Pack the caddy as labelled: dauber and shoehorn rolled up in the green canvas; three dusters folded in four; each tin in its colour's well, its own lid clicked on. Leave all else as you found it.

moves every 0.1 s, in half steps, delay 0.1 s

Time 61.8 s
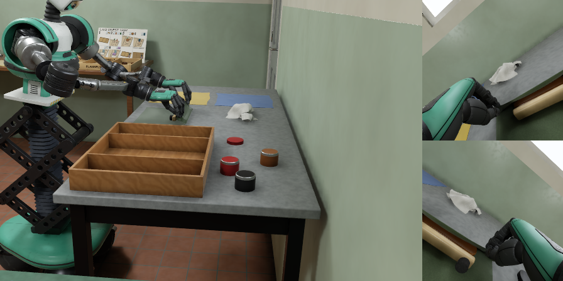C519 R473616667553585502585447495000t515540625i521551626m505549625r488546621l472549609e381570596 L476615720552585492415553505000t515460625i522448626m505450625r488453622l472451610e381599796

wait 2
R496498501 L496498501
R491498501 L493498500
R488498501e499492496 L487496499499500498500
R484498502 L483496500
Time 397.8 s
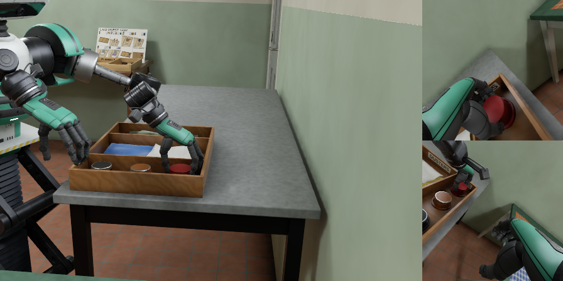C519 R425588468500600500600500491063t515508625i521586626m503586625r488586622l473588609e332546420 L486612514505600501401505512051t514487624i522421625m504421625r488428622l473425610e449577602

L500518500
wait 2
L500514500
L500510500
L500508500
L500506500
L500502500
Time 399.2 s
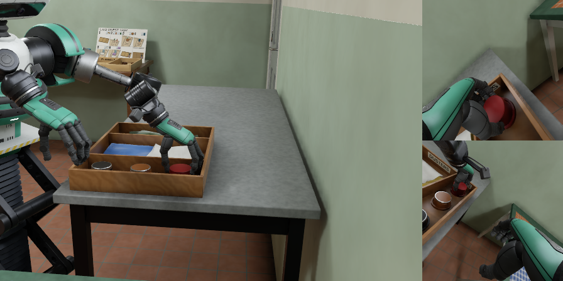C519 R426588468500600500600500491063t515508625i521586626m503586625r488586622l473588609e332546420 L486612514504600502401504512051t514487624i522421625m504421625r488428622l473425610e449577602

L499494498
L500492500t502470494i499517498
L500494500
hold
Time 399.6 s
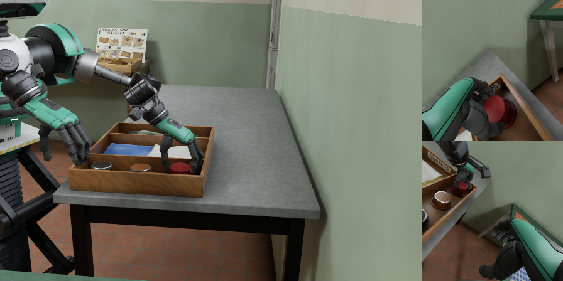C519 R426588468500600500600500491063t515508625i521586626m503586625r488586622l473588609e332546420 L485611514504600502401503513052t514487624i522420626m504420625r488428622l473425610e449576601

hold
Lt502472494m500510498
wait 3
L500502500
hold
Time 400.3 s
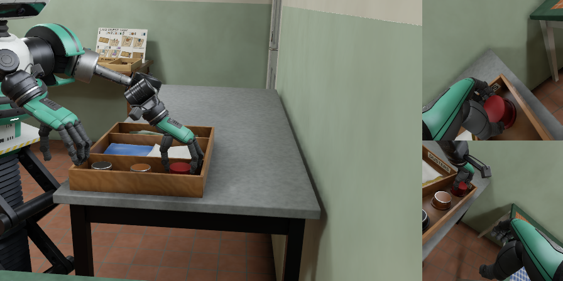C519 R426588468500600500600500491063t515508625i521586626m503586625r488586622l473588609e332546420 L486611514504600502401503512052t514487624i522421626m504420625r488428622l473425610e449576601

L500502500
L498502501
L498502501
hold
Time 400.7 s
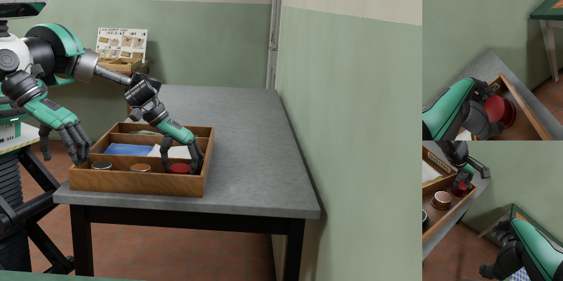C519 R426588468500600500600500491063t515508625i521586626m503586625r488586622l473588609e332546420 L485612514504600502401504512052t514487624i522421626m504420625r488428622l473425610e449577601

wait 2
L500500500t501473495i499516497r500499500
hold
Lr500501500
hold
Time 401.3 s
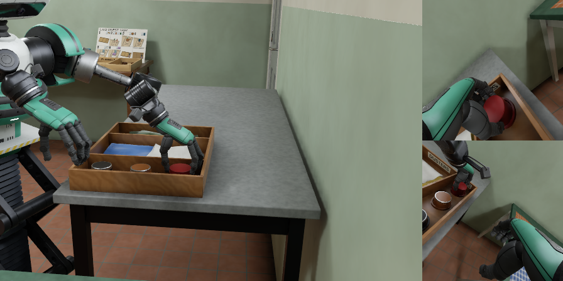C519 R426588468500600500600500491063t515508625i521586626m503586625r488586622l473588609e332546420 L485612514504600502401503512052t514487624i522421625m504420625r487427622l473425610e449577601

Lt502472494r500502500
Lt501478496i499512498m501507498r500501500
Lt500492500i500504500m500502500r500500499
Lt500501500i500499500m500499500r500499500l500499500
Lt500501500i500499500m500499500r500498500l500498500
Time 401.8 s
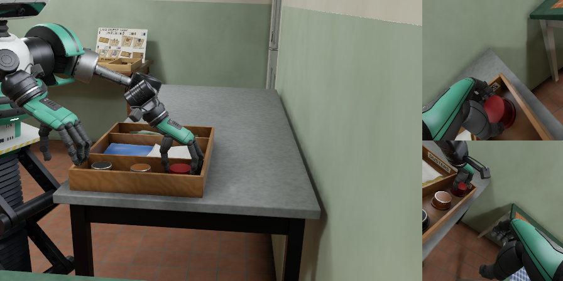C519 R426588468500600500600500491063t515508625i521586626m503586625r488586622l473588609e332546420 L485612514504600502401503513054t513489624i522420626m504420626r487428621l473425610e449577601

Lt500501500i500498500m500498500r500497500l500497500
Lt500502500i500498500m500498500r500497500l500497500
Lt500505500i500495500m500495500r500493500l500493500
Lt501505500m500496500r500488500l500493500
Lt501502500i499497500r500490500
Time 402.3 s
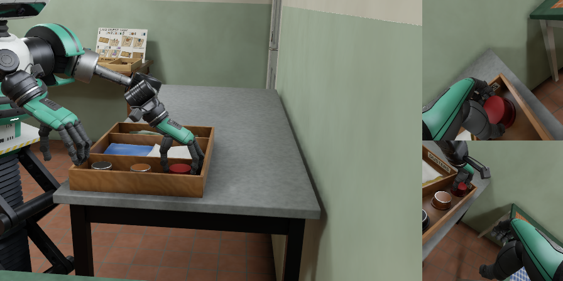C519 R426588468500600500600500491063t515508625i521586626m503586625r488586622l473588609e332546420 L485612514504600502401503513062t514493624i522416626m504416626r487422622l473418610e449577601

Lt501499500l500497500
Ll500497500
hold
L498500501m500498500
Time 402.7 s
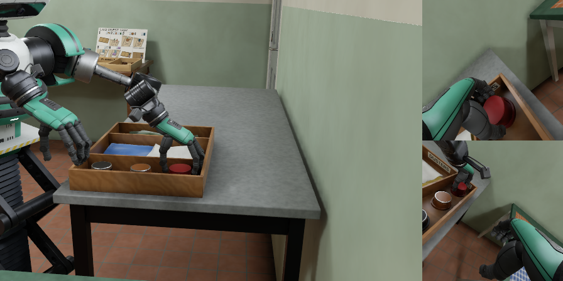C519 R426588468500600500600500491063t515508625i521586626m503586625r488586622l473588609e332546420 L485612514504600502401503512064t514493624i521414625m504415626r487414622l473412610e449577601

hold
Ll500499499
hold
Lm501498499l500499500
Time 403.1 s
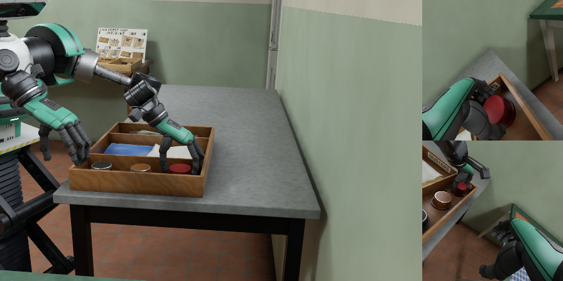C519 R426588468500600500600500491063t515508625i521586626m503586625r488586622l473588609e332546420 L485612514504600502401503513064t515493624i521414625m504414625r487414622l473412609e449577601

hold
hold
L497494500m500498500l500501500
L497486500l499500500
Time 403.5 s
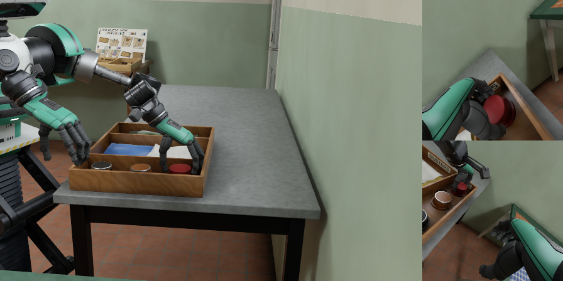C519 R426588468500600500600500491063t515508625i521586626m503586625r488586622l473588609e332546420 L485612514504600502401503512064t515493624i521414625m505414625r487414622l473411609e449577602

L497480500m500500501
L497476500
L496472501m500501500l500501500
L496472501
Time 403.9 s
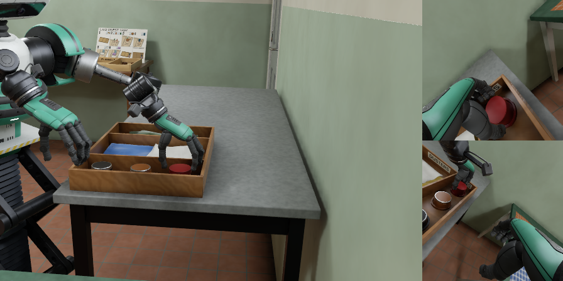C519 R426588468500600500600500491063t515508625i521586626m503586625r488586622l473588609e332546420 L484607514504600502401503512064t515493624i521414625m504413625r487414622l472411609e449575601

L498474501
L498474501
L497478500
L497484500
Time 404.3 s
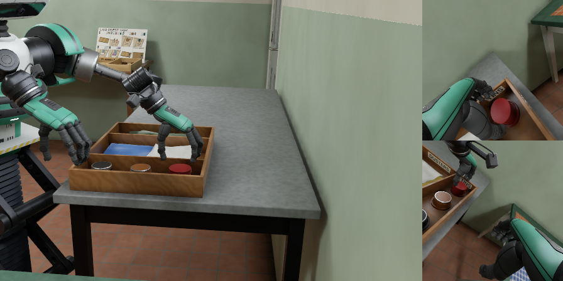C519 R426588468500600500600500491063t515508625i521586626m503586625r488586622l473588609e332546420 L484602514504600502401503512064t515493624i521414625m504414625r487414622l472412609e450574600

L500492500
hold
hold
hold
